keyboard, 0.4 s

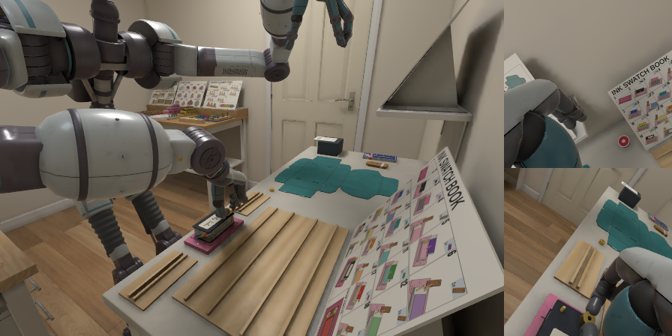R -67 363 594, -1 100 1, 54 0 84, 2, tips 24 42 133, 27 73 135, 9 56 86. L 168 -84 717, 0 100 0, -84 0 54, 119, tips 22 14 152, 30 -130 154, 6 -130 154. Base. Camera 412, -1 36 93, 100 2 0

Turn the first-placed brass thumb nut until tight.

R> z7 thumb -8 -6 1 index 5 6 1
